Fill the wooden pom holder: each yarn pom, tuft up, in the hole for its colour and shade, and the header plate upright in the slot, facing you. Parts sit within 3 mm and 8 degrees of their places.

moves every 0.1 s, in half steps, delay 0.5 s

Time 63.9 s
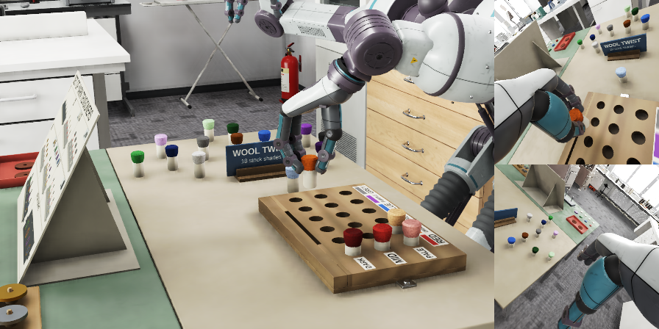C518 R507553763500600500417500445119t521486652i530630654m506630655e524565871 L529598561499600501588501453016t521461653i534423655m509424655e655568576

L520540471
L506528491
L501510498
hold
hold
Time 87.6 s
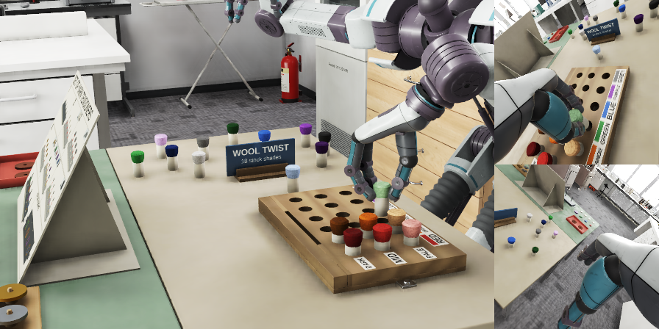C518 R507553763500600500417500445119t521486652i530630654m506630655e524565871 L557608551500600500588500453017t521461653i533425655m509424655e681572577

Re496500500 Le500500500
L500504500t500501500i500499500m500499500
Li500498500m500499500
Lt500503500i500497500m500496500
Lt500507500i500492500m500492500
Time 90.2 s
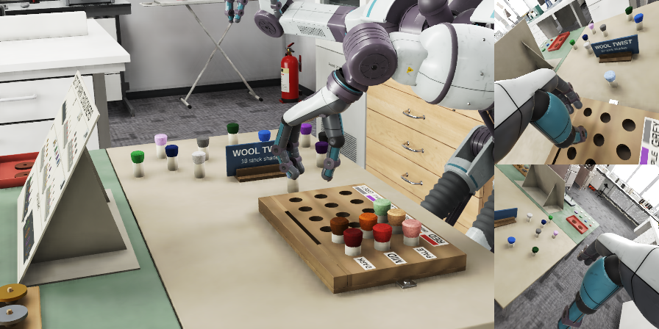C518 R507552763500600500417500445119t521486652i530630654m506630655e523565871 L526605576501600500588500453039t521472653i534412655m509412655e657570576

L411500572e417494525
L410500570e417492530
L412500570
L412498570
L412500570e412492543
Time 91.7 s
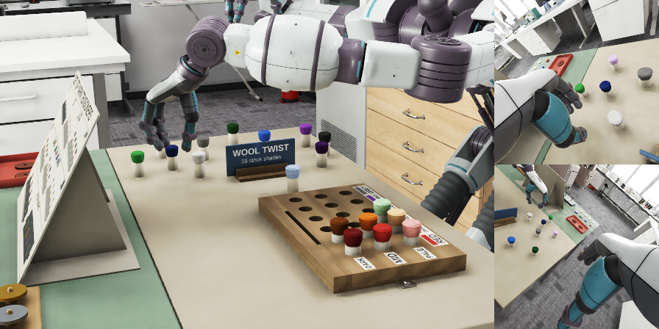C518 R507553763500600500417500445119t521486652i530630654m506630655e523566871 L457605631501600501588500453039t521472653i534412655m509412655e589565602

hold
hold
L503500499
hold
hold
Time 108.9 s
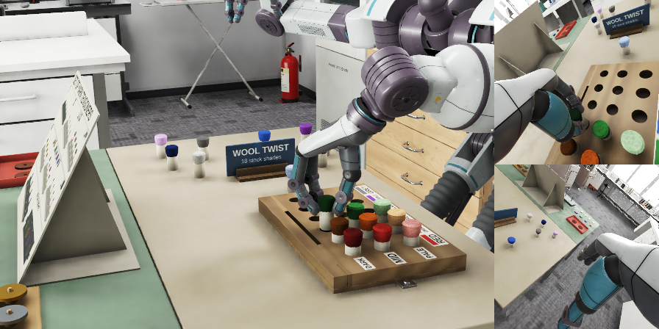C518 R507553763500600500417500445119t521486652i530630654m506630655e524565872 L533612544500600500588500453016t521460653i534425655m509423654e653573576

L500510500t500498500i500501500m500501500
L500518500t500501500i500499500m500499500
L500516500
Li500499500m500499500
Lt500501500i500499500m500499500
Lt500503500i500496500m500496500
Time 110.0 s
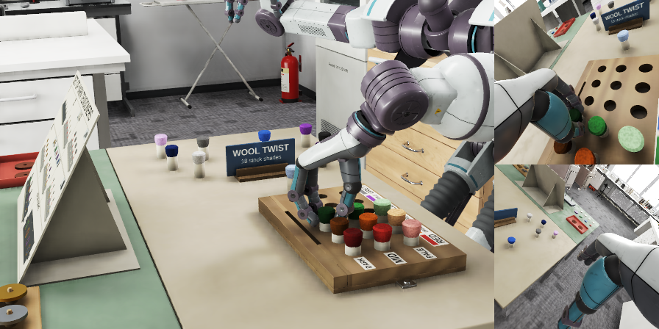C518 R507553763500600500417500445119t521486652i530630654m506630655e524565872 L533616544500600500588500453020t521462653i534423655m509421654e653575576

hold
L500492500
L500472500
L498452510
L493448540
L489458571e516484498
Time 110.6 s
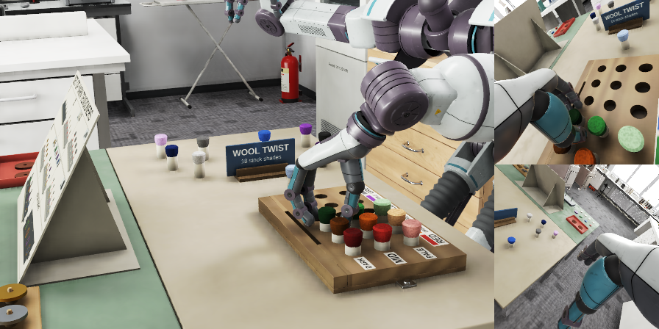C518 R507553763500600500417500445119t521486652i530630654m506630655e524565872 L533616544500600500588500453039t522472653i534412655m509412654e653575576

Re495504496 L485474593e522488498
L483490603e522492498
L482500609
L482500609
L482500609
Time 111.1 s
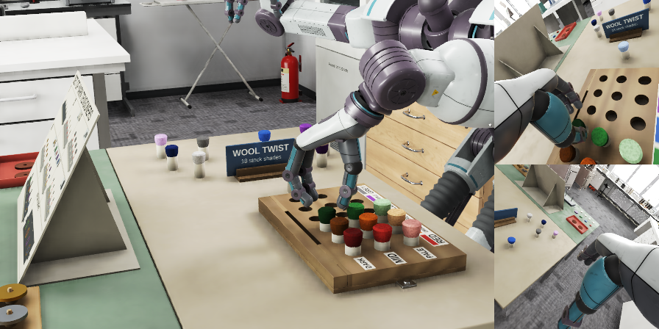C518 R507553763500600500417500445119t521486652i530630654m506630655e524565871 L532608549500600500588500453039t522472653i534412655m509412654e654573576

L482500609e496500500
L481500608e491496501
L481502607e491494501
L483506603e485498500
Re497500501 L483506590e482500502
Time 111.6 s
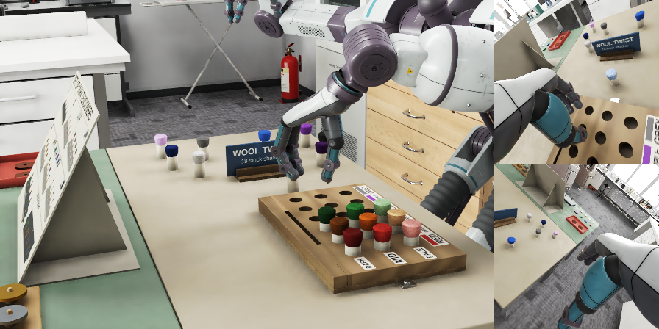C518 R507553763500600500417500445119t521486652i530630654m506630655e523566871 L528606576500600500588500453039t522472653i534412655m509412654e658571576

L489512571
L492512546
L497510523
hold
hold
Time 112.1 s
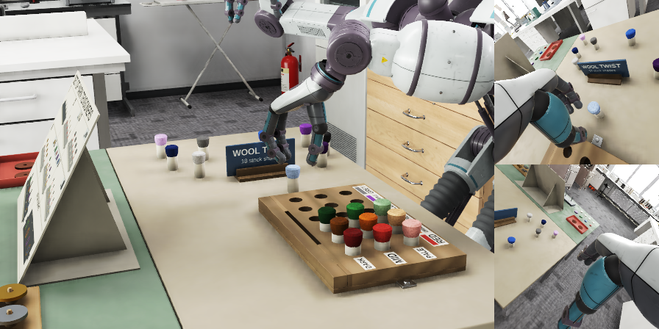C518 R507553763500600500417500445119t521486652i530630654m506630655e524565871 L523606603500600500588500453039t522472653i534412655m509412654e656570576

hold
L501512498
L503524499
L503536499
L500538500t500497500i500502500m500502500
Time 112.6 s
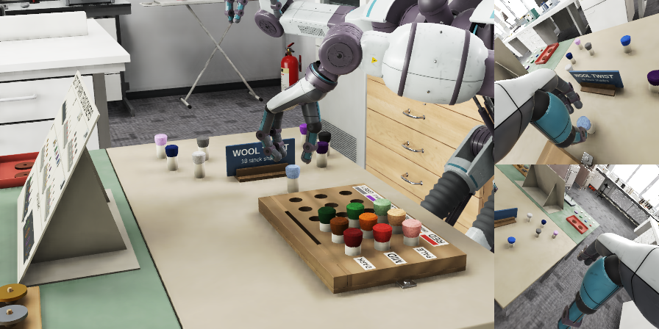C518 R507553763500600500417500445119t521486652i530630654m506630655e524565871 L522608611500600500588500453039t522472653i534412655m509412654e653571576

L500536500t500494500i500506500m500505500
L500526500
L500514500t500495500i500506500m500505500
Lt500495500i500506500m500505500
L500500500i500506500m500505500
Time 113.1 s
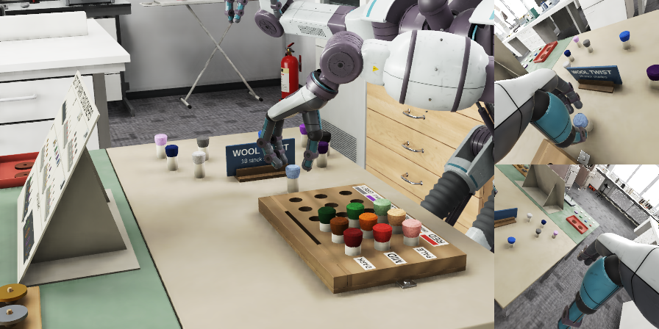C518 R507553763500600500417500445119t521486652i530630654m506630655e524565871 L522613611500600500588500453039t522472653i534412655m509412654e654573576

Lt500495500i500506500m500505500
Lt500495500i500506500m500505500
Lt499500500i499501500m500505500
Lt500497499i499502499m500501500
L500496500t500493498i499504499m500501499e503492499
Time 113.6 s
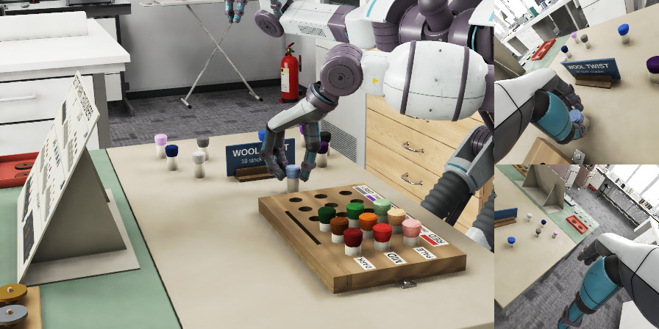C518 R507553763500600500417500445119t521486652i530630654m506630655e524565871 L522618611500600500588500453023t522464654i534421655m509420654e654575576

L501478498t501489497i499505498m500502498e498484499
L506454491t501491498e503480499
L521440470e520478497
Re502498501 L537442444m500503499e536480497
L552458424t501491498i500505499e548488498
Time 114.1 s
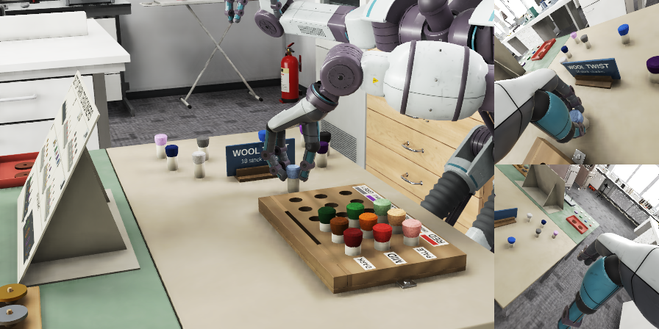C518 R507553763500600500417500445119t521486652i530630654m506630655e524565871 L522618611500600500588500453018t521463654i534425655m509424655e654575576

L559472411i500506499m500504499e556494499
L562488409t501490498e560498500
L560494408m499505498e558498501
L560500408i499503499m499506497e551498503
L561502406m499508497
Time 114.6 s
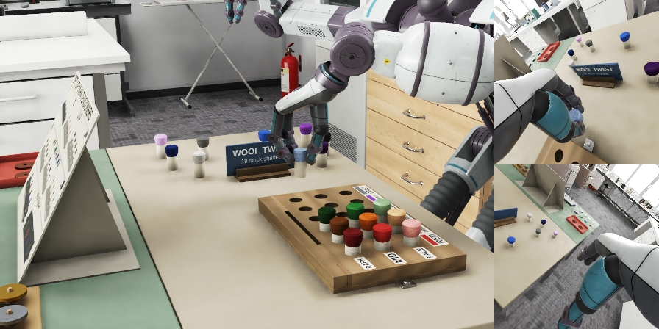C518 R506552763500600500417500445119t521486652i530630654m506630655e523565871 L527606603500600500588500453016t521461653i533425654m509424654e658571576

L559504411
L553510420
L539516440
L526520463
L511516483
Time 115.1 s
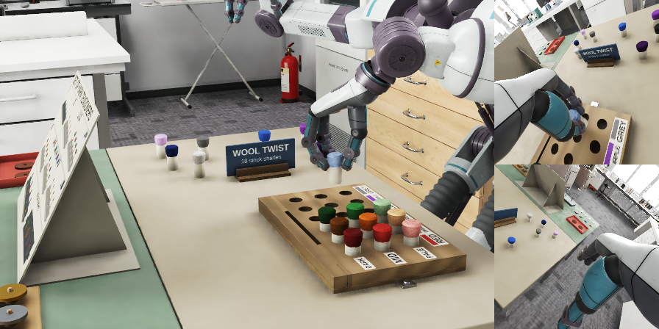C518 R507552763500600500417500445119t521486652i530630654m506630655e524565871 L543604580499600501588501453013t522459653i534429654m508422655e673570576

hold
hold
Lt499491497i500501500m500507497
hold
L503500503
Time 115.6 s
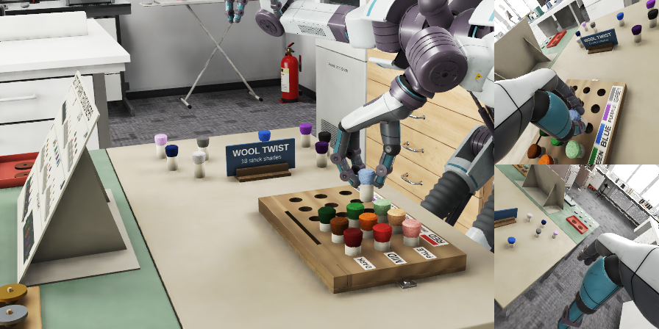C518 R507553763500600500417500445119t521486652i530630654m506630655e524565871 L553607564500600501588501453013t523460654i534429654m508423655e681572577

L507502505t498494498i500499500m500505498
L505506504
L501510503m500506498
L500516500
L500520500e506496500
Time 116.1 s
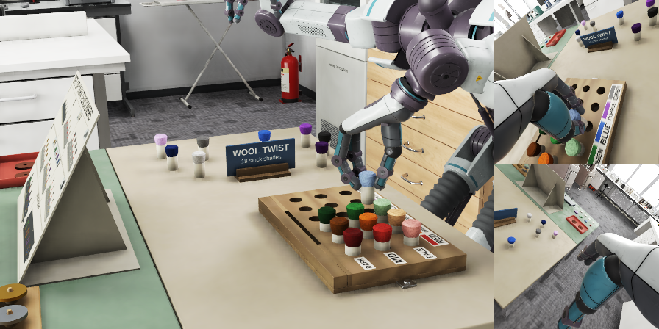C518 R507553763500600500417500445119t521486652i530630654m506630655e524565871 L553607564500600500588500453013t523460653i534429654m508423655e681572577

L500522500e506496500
Re498500499 L500522500t499496499m500505498e502506501
L501526498t500499500m500502500e504508501
L501526498t500501500m500499500
L500516500i500499500
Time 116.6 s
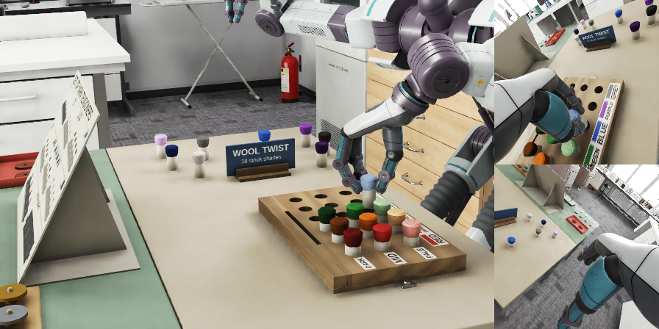C518 R507553763500600500417500445119t521486652i530630654m506630655e524565871 L554610564500600500588500453014t522460653i534428654m508422655e682573577

L500506500t500501500i500498500m500499500
Li500498500m500499500
Lt500503500i500496500m500497500
Lt500507499i500491500m500493499
Lt500510500i500488500m500491499
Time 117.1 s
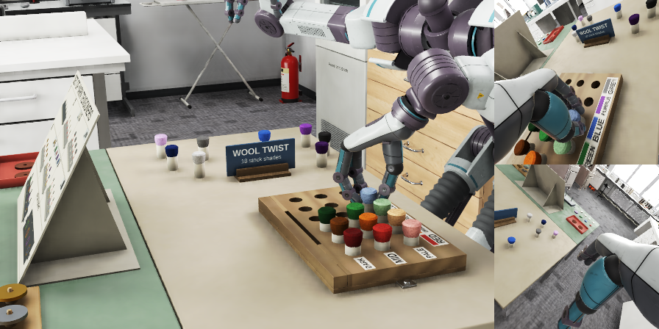C518 R507553763500600500417500445119t521486652i530630654m506630655e524565871 L554616564500600501588500453016t522461653i534428654m508421655e683573577

Li500489500
Lm501498500
hold
hold
L500482500
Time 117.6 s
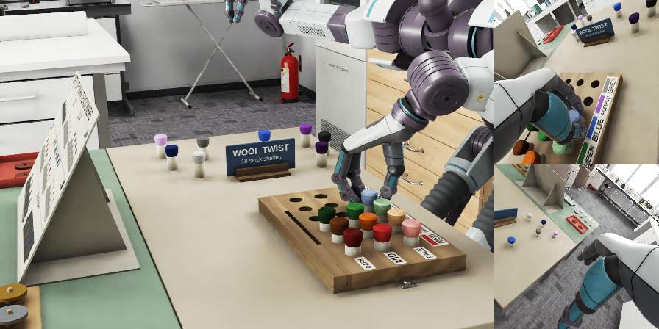C518 R507553763500600500417500445119t521486652i530630654m506630655e524565871 L554616564500600500588500453027t522466653i534421654m508416655e683573577

L499458502
L492438520
L481434548
L470446576
L462466597e475486497
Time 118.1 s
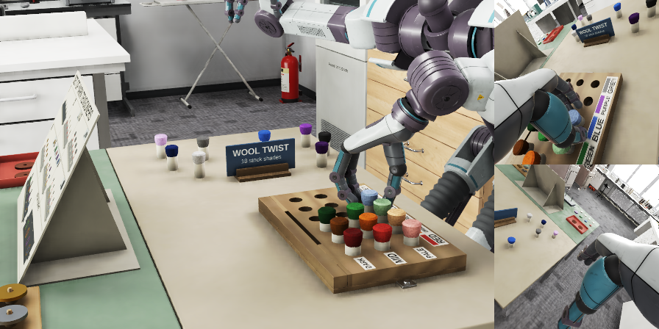C518 R507553763500600500417500445119t521486652i530630654m506630655e524565871 L554616564500600501588500453039t522472653i534412654m509412654e683573577

L459482604e475488497
L460490607e471490497
L460498607
L459498609
L459502609
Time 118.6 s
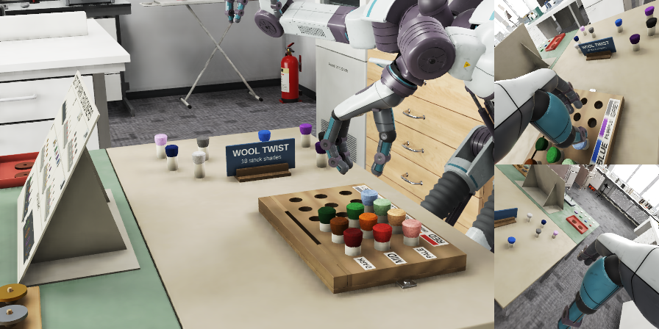C518 R507553763500600500417500445119t521486652i530630654m506630655e523565871 L550602575500600500588500453039t522472653i534412654m509412654e681571577

L459500609e451492498
L457500608
L459498609
L460500607
L460500607e431492505
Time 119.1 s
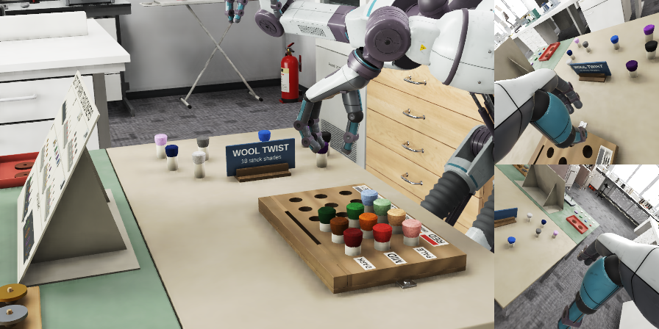C518 R507553763500600500417500445119t521486652i530630654m506630655e524565871 L540601603500600500588500453039t522472653i534412654m509412654e672569576

L457500608e426488507
L457500608e420488511
L459500609e419494513
Re503496503 L460500607e415488520
L460504607e411490525
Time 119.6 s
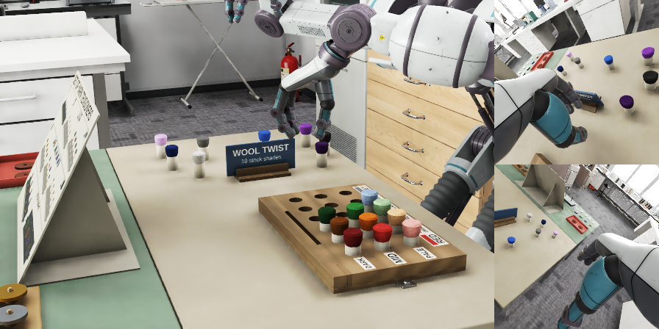C518 R507553763500600500417500445119t521486652i530630654m506630655e523565871 L529601631500600500588500453039t522472653i534412654m509412654e656568576

L460504607e412490527
L461512603e413500530
L464518596e418502532
L472530575e438506527
L481534548
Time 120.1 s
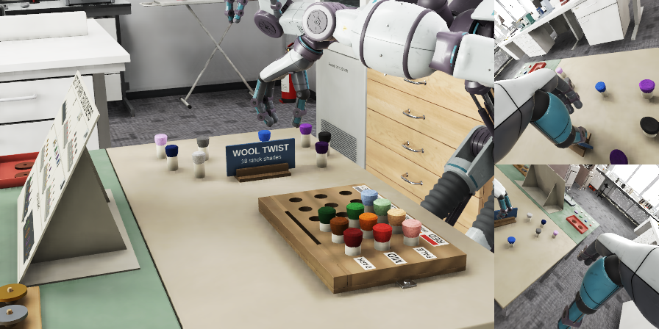C518 R507552763500600500417500445119t521486652i530630654m506630655e523566871 L518601658501600500588500453039t522472653i534412654m509412654e635565579

L491526522
L499514508
hold
hold
L500510500
